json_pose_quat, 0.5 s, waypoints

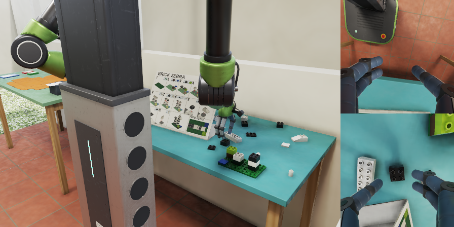R 484 -15 58, -1 -1 -100, -100 1 1, 50, tips 0 -34 146, 12 33 147, -12 33 146. L 131 271 137, -1 0 -100, -8 100 0, 50, tips 0 34 145, 12 -33 146, -12 -33 146. Base. Camera -503 -606 581, 68 64 -35, 68 -73 -2
{"right": {"position": [0.484, -0.015, 0.058], "rotation": [0.005, 0.702, -0.712, -0.001], "gripper": 0.050, "thumb": [0.000, -0.034, 0.146], "index": [0.012, 0.033, 0.147], "middle": [-0.012, 0.033, 0.146]}, "left": {"position": [0.131, 0.271, 0.137], "rotation": [0.003, 0.038, -0.999, -0.001], "gripper": 0.050, "thumb": [0.000, 0.034, 0.145], "index": [0.012, -0.033, 0.146], "middle": [-0.012, -0.033, 0.146]}, "base": [0.000, 0.000, 0.000]}

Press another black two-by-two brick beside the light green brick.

{"right": {"position": [0.483, -0.015, 0.055], "rotation": [0.001, 0.708, -0.707, -0.002], "thumb": [0.000, -0.034, 0.145]}, "left": {"rotation": [0.002, 0.038, -0.999, -0.001], "index": [0.012, -0.033, 0.147], "middle": [-0.012, -0.033, 0.147]}}
